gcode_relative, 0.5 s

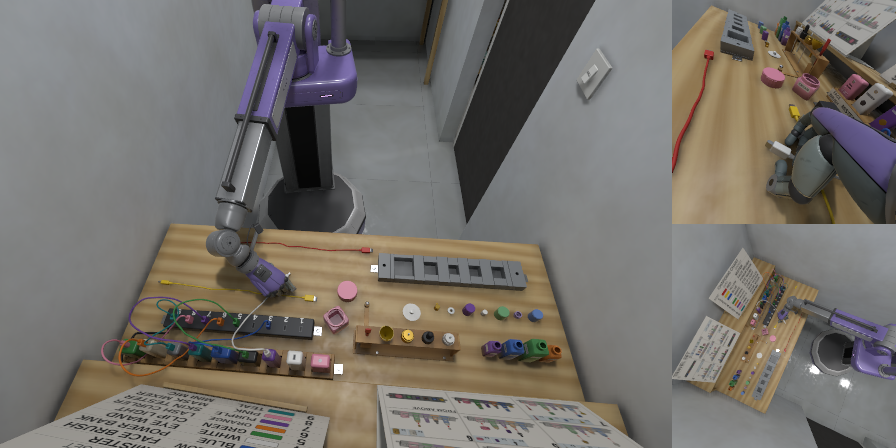R 710 -65 -3, -17 17 -97, 71 71 0, 9, tips 17 28 104, 18 68 105, 6 36 87, -9 31 78, -18 32 70. Base. Camera 1110 69 891, -55 3 -83, 9 100 -2

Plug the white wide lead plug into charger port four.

G91 G1 X-0.2 Y0.0 Z-1.2 A0.0 B0.0 C0.0 S2.0
M100 (thumb) 0.0 5.1 0.0
M100 (index) 1.3 -4.4 -0.8
